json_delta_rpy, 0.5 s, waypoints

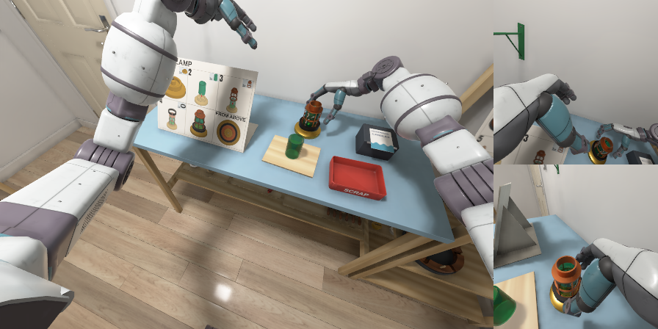R 932 -83 91, -34 36 -87, 75 67 -2, 88, tips 21 4 153, 34 113 155, 9 113 154. L 850 195 372, 23 -73 -64, -95 -31 0, 99, tips 21 2 153, 30 -118 155, 6 -118 154. Base. Camera 214 21 569, 60 18 -78, 28 -96 0

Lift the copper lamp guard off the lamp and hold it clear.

{"right": {"position": {"x": -9.0, "y": -0.5, "z": 30.8}, "rotation": {"roll": -13.3, "pitch": -8.4, "yaw": -12.5}, "grip": 0.82, "thumb": {"thumb_x": 0.2, "thumb_y": -5.4, "thumb_z": 0.0}, "index": {"index_x": 0.0, "index_y": 4.0, "index_z": 0.0}, "middle": {"middle_x": 0.0, "middle_y": 4.7, "middle_z": -0.2}}, "left": {"position": {"x": 0.0, "y": 0.4, "z": -0.1}, "thumb": {"thumb_x": 0.3, "thumb_y": -0.2, "thumb_z": -0.1}, "middle": {"middle_x": 0.0, "middle_y": 0.7, "middle_z": 0.0}}, "base": {"forward": 0.2, "left": 0.0, "turn_left": 0.0}}
